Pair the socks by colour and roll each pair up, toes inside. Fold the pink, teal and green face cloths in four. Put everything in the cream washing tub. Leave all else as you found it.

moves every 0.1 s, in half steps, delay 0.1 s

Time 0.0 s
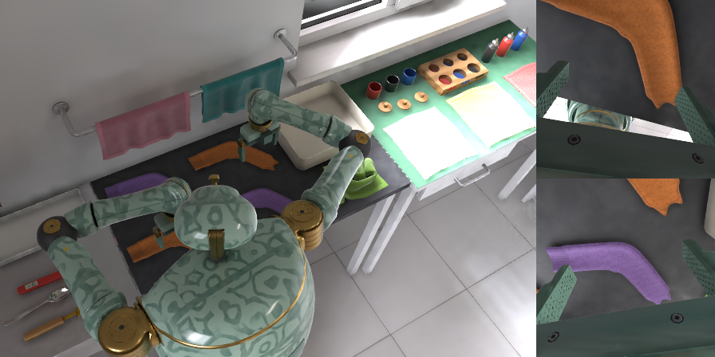C556 R509824497500600500581500559110e577786476 L454837429500600501581500559110e388785399

hold
B499497498
B495491495
R502500499 B490482489
B485473484
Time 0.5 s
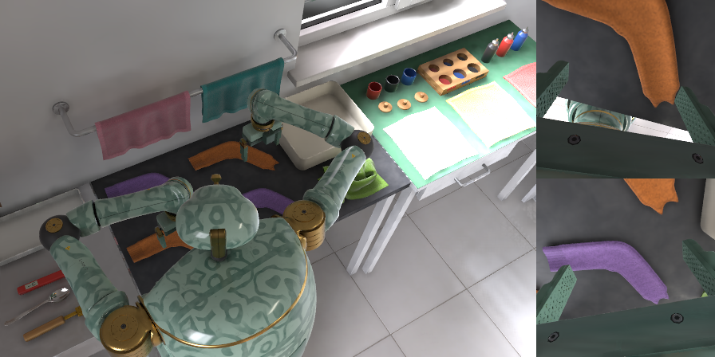C556 R513824498500600500582500558110e579786476 L456837430500600501581500558110e390785400

B481466480
L504498499 B479463479
B479463479
B481465480
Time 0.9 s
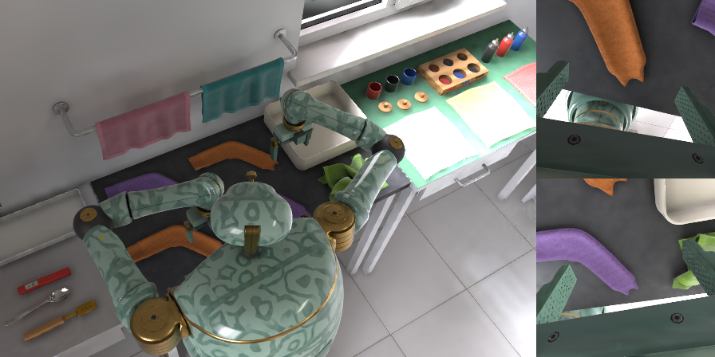C556 R538824498500600500585500553110e600786473 L478837434500600500585500553110e408785407

B483470482
B487476486
B492486491
hold
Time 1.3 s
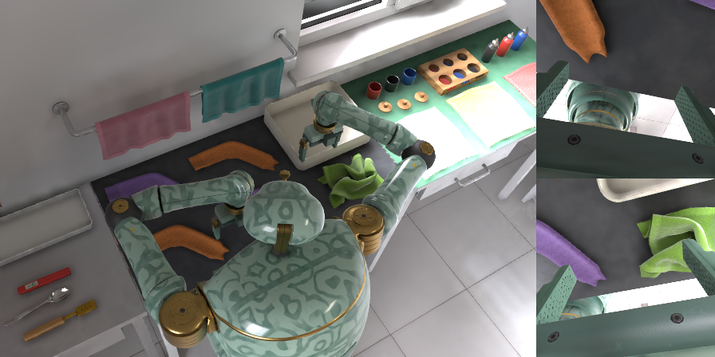C556 R558824498500600500587500549110e621786469 L495837436500600500587500549110e425785414

hold
hold
hold
hold
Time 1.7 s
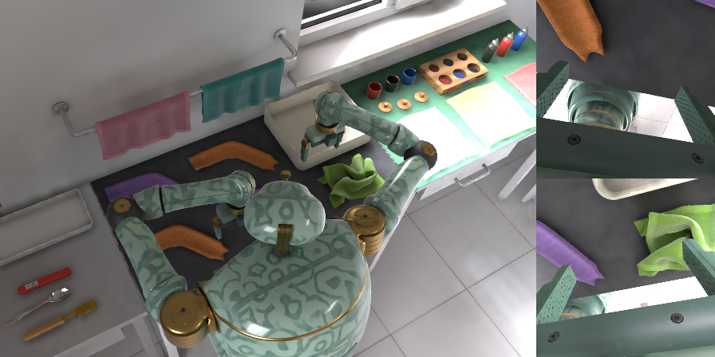C556 R558824498500600500587500549110e623786469 L495837437500600500587500549110e427785414

hold
hold
R492500497500496500500 L492500501
R483502496500490500496 L484500504503500501496
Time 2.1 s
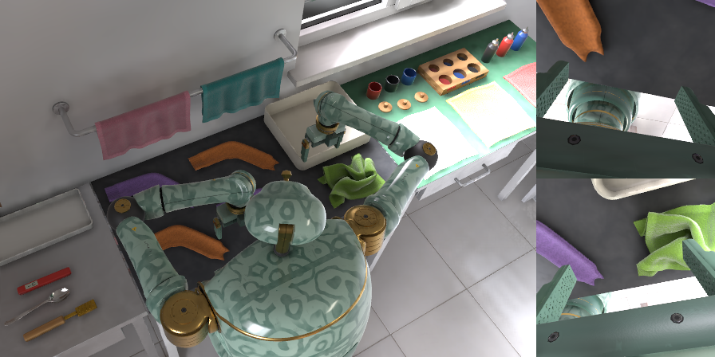C556 R558824498500600500587500549110e623786469 L495837437500600500587500549110e427785414

R469506492500484500500 L472502506505500502500
R460508490500478500495 L461504511508502503496
R447512486500472500500 L449504513510502505500
R440512484500466500496 L444504515511500506495
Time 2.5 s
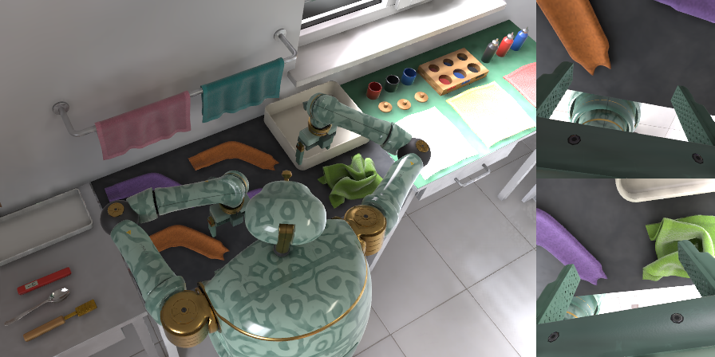C556 R551826496500600500580500560102e619788472 L489838438498600504588499548102e423785412

R436514484500464500500 L439504515511500506500
R437514486501464502495 L440504517511502506496e464518467
R439514485501466502500 L440504517511502506500
R438512483501466502496 L440506517511502506496
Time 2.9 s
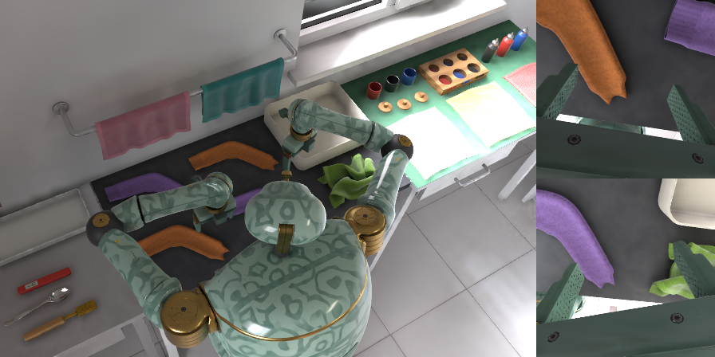C556 R538829493500600500562500578093e609791477 L476839442494599512588499548093e415787405

R436512484500464500500 L440504517513502506500
R436512484500464500496 L441504514513500506496
R439514485500466500500e439526513 L441504514511500506500
R438514483501464502495 L440504517511502506495
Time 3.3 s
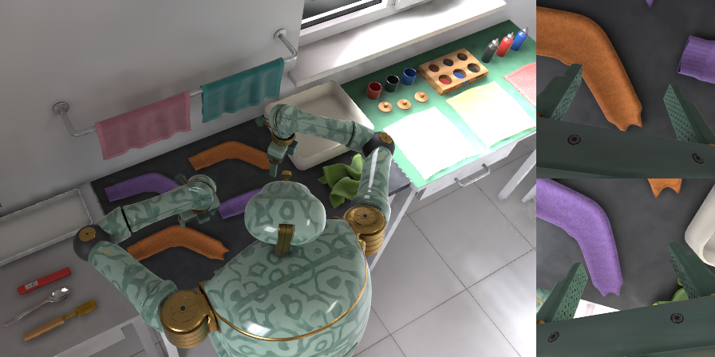C556 R525832490501600500540500592085e597794482 L463840445490597521588499547085e408791397

R439514485501466502500 L441504518511502506500
R436512484501466502496 L442504516511502506496
R436514484500464500500 L440504517511500506500
R436514484500464500496 L440504517513500506496
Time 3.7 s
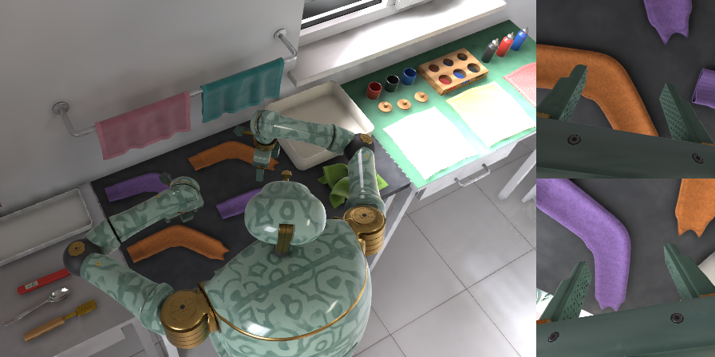C556 R511835487500600500516500599076e584799483 L450841449486595528589500545076e403794389

R439514485501464502500e435528493 L441504518513502506500e484526459
R439514485501464502496e436530488 L441506518511502506496
R437516486503466501500e435528486 L442508522511502506500
R437518486501466502496e437520486 L446510527510500505496
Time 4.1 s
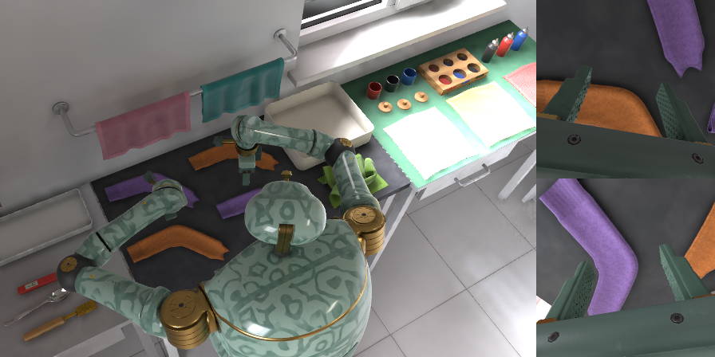C556 R498838484500600500489500599068e570804482 L438842453482592536589500545068e400799381

R437520488501466502500 L446512531508500503500
R438522489500464500497 L447514535508502503497
R439522487500464500500e441514480 L450516536508502503500
R437522488501464502496e442510477 L449518539508502505496
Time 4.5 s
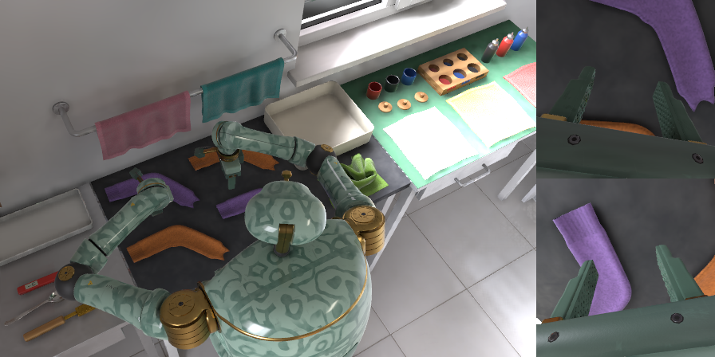C556 R485842481501600499464501593061e556808479 L426845460480589541590500544061e399802377

R438520489501466502500e442514473 L450516538508502503500
R438522489501466502497 L450514538508500503496
R437524488503464501500 L450516538508500503500
R438522489503464501496 L450516538508502503497
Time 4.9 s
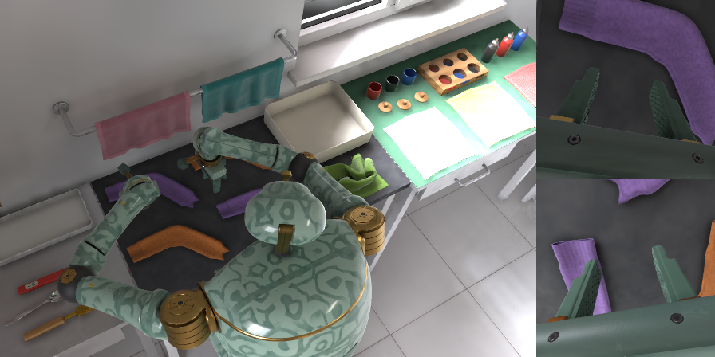C556 R472847479501600499442501581054e543811473 L415849468478587545590500543053e399805377

R438520489501466502500 L450516538510502503500
R440522489501466502497 L451516540510502503497
R447520490501470502500 L458514535508502503500
R454516492501474502500 L464510529
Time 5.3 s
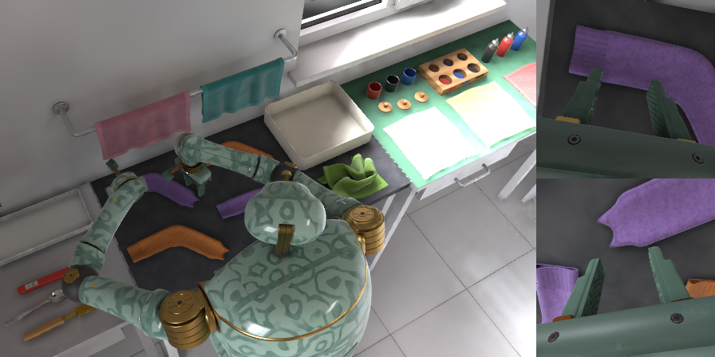C556 R459852477501600499423501564047e530813464 L405853476477584550591500542047e401808378

R466510494503480501500 L474506521505500502500
R478506498503488501500 L484504515
R489502500501494502500 L494502507
hold
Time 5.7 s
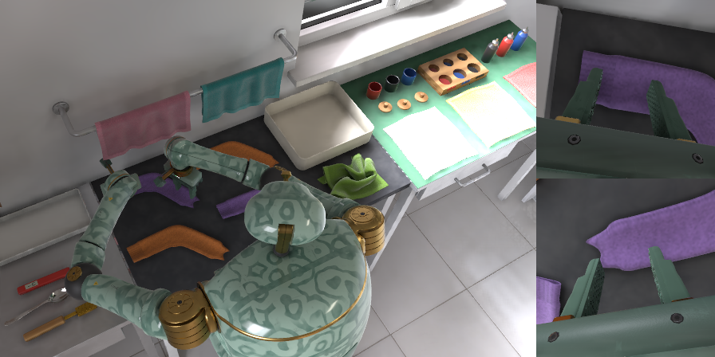C556 R453855476501600500416501554047e523810459 L400855480476582552591500542047e402809380

hold
hold
L499498498
hold
hold
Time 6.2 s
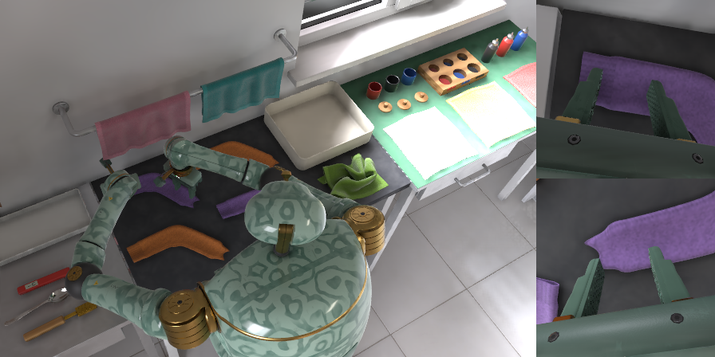C556 R452854476500600500415500553047e523810459 L399855480476582552591500542047e402809380

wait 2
R500502500 L500502500
R500508500 L497506499
R497518499 L493512498
R498522501 L490516497
R498520501 L490514497
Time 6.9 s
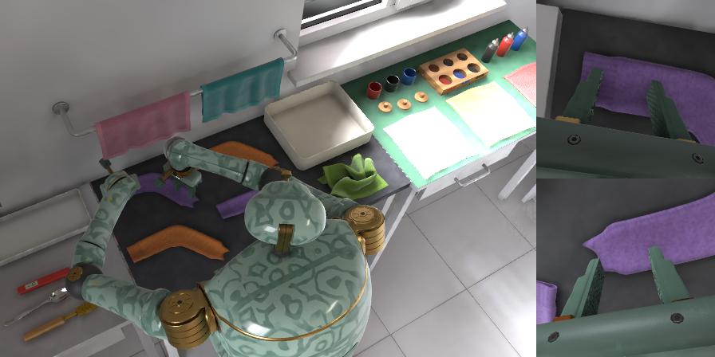C556 R452856476500600500415500553047e522811458 L399856480476582552591500542047e402810380

R500514500501502502500 L493510498
R500508500
hold
hold
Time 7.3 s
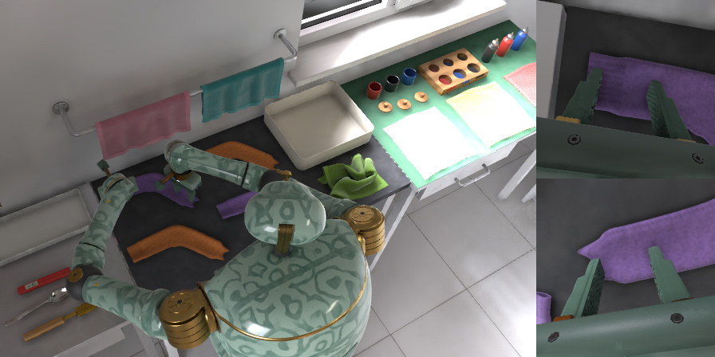C556 R452860476499600500416500554047e522812457 L397859480476582552591500542047e403811380

hold
hold
hold
L502496499
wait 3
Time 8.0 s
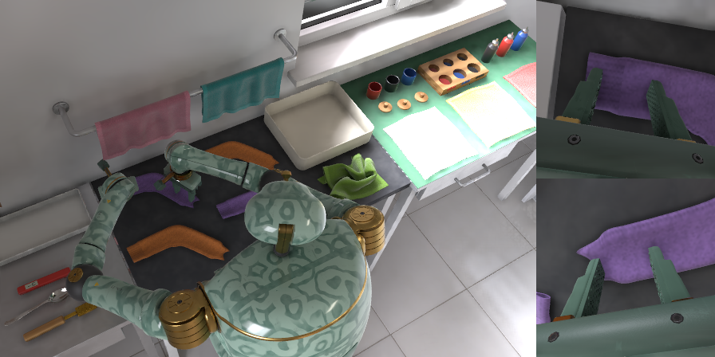C556 R452860476499600500416499554047e522812457 L397859480476582552591500542047e403810380

L500500500
R501502497 L500502500
R501504497 L501504502
R500506500 L501504502
R500506500 L501502502
R502504499 L499502503
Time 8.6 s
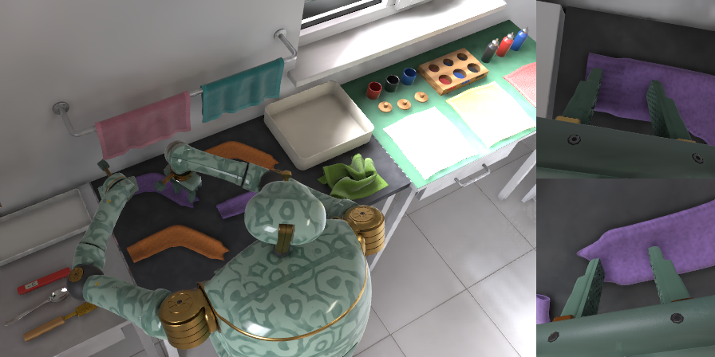C556 R452861476499600500416499554047e522812457 L397859480476582552591500542047e403811380

R502504499 L499502503
R502506499500500500497 L499504503
R499506498 L501504502
R499504498 L501504502
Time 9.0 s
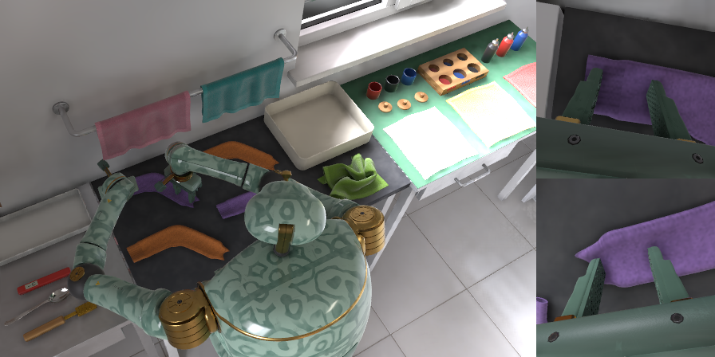C556 R452862476499600500416500554044e522813457 L397860481476582552591500542047e403811381

R499504498
hold
L498500501501500502497
R502504499500500500503 L498500501501500502496
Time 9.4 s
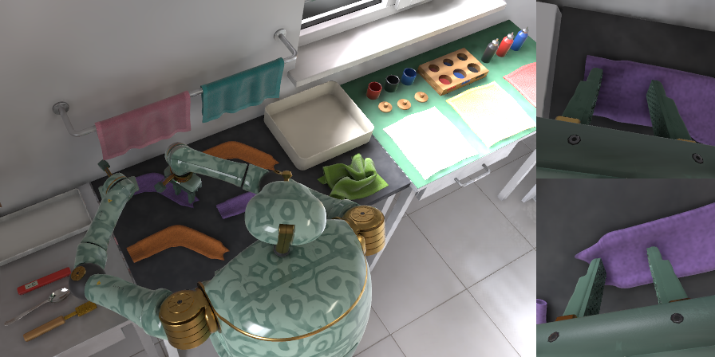C556 R452862476499600500416499554044e522813457 L397861481476582552591500542047e404811381

L500500500500500500509
hold
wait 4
L499502498
L499506498
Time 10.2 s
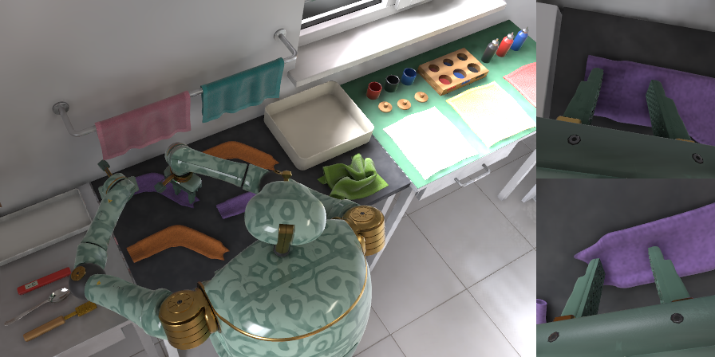C556 R452862476499600500416499554046e522813457 L397861481476582552591500542046e404812381

L500506500
L500508500
R500504500499500498497
hold
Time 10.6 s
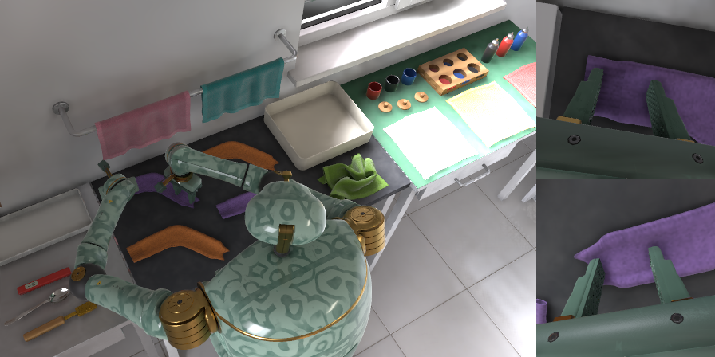C556 R452862476499600500416499554047e522813457 L397861481476582553591500542046e404812381

hold
hold
hold
R500504500500500500494 L502508499499500498493
R498504501 L504508500
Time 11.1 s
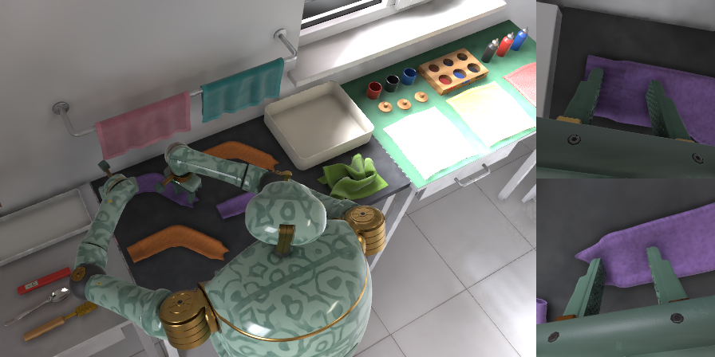C556 R452862476500600500416500554044e522812457 L397861481476581553591500542046e404812381

R494504502498500501495 L507508502497500499494
R493506503 L508508503
R494506502500500500494 L508508503500500500494
R495504504 L510508503
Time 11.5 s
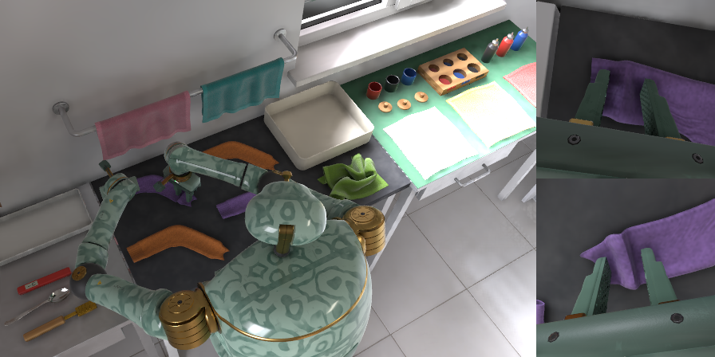C556 R451862477499600500416500554033e521811456 L397861482476582552591500542033e404812382

R495504504500500500495 L510508503499500498495
R493504505 L508510505
R493504505500500500494 L508508503497500499494
R493506505 L510508503
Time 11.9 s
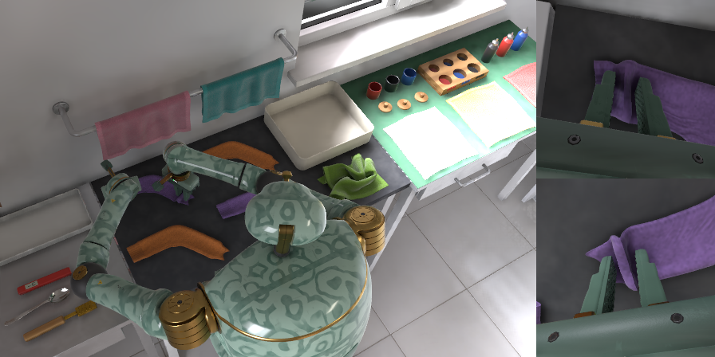C556 R450862477499600500416499554022e519810455 L399861482475581553591500542023e405812382

R495504504500500500495 L510508503499502498494
R495504504 L510510505
R495506504500500500497 L508508503499500498497
R493504505 L508508503
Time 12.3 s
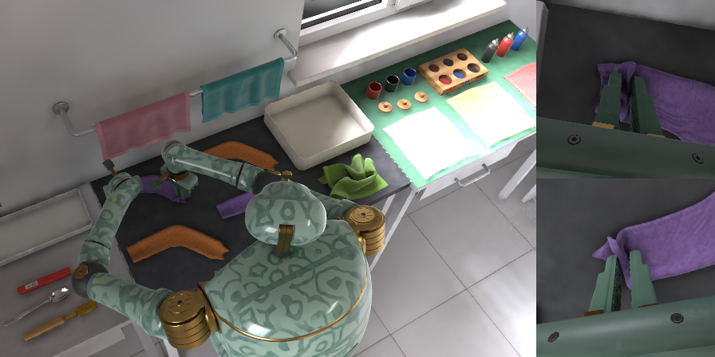C556 R449862478499600500416499554011e518808454 L400861483476581553591500541011e405812383

R495504504500500500495 L507508502498500501495
hold
R500506500 L503510501
hold
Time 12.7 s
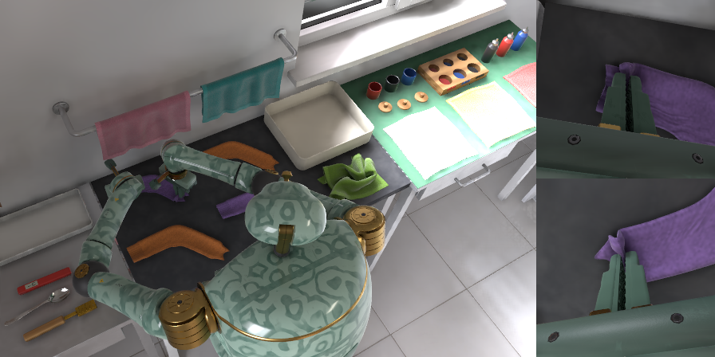C556 R448862479499600500416499554003e516807453 L401861483475581552591501542004e405813383

L503508501
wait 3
R502498499 L504502499
R502490499 L506494498
R505476496 L506480498499500498500
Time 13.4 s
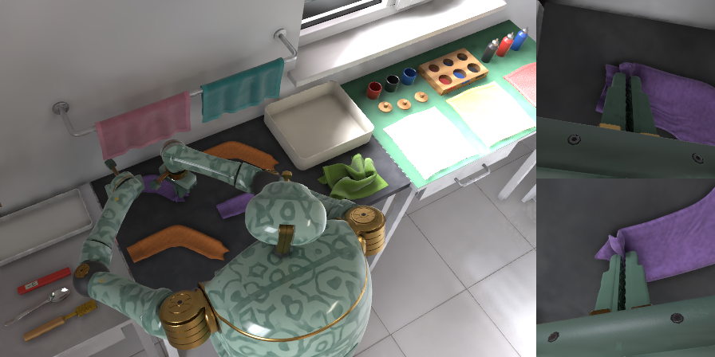C556 R448862479499600501416499554003e517807454 L401861483475582552591501542004e405813383

R506462493499500498500 L507464495
R510452492 L510452492
R514446492 L516450492
R525450493 L525454493499500498500
